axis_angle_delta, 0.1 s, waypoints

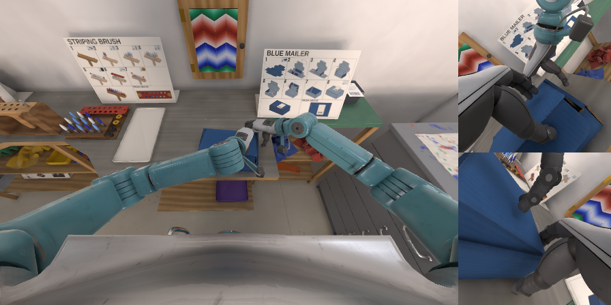R 528 -110 56, 14 17 -98, 61 76 22, 80, tips 15 -1 125, 19 96 124, 4 94 125. L 433 -57 119, 24 -8 -97, -92 31 -25, 67, tips 16 -2 124, 21 -84 125, 4 -84 125. Base. Head 0 57. Camera 115 0 582, 54 0 -84, 0 -100 0

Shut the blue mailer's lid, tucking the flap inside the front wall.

right position: -0.3 0.1 0.0; rotation: 0.11 -0.23 0.97 0.7; gripper: 7.9; thumb: 0.0 -0.1 0.0; index: 0.4 -0.4 0.1; middle: 0.0 0.1 0.0
left position: 0.0 0.1 -0.5; rotation: -0.42 -0.91 0.05 1.7; gripper: 5.1; thumb: -0.2 -1.5 0.0; index: 0.0 0.0 0.0; middle: 0.0 0.0 0.0
base: 0.0 0.1 0.0
head: 0.8 -0.9
